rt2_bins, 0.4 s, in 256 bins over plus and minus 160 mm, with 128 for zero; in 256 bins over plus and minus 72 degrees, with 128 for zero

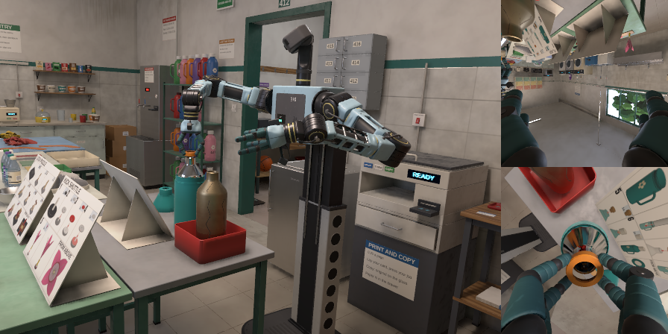R 474 -184 334, 0 0 -100, 89 -46 0, 35, tips 19 -25 131, 19 26 131, -19 26 131, -19 -26 131. L 523 303 438, 75 -62 -25, 63 77 -1, 112, tips 18 86 119, 19 -87 118, -19 -87 119, -19 86 119. Base. Camera 1124 1301 590, -53 -83 -19, -85 53 5

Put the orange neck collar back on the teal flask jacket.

0 128 128 116 128 128 128 207 128 128 128 128 128 128 128 128 128 128 128 128 128 128 128 128 128 128 0 128 128 128 128 128 128 128 128 128 128 128 128 128 128 128
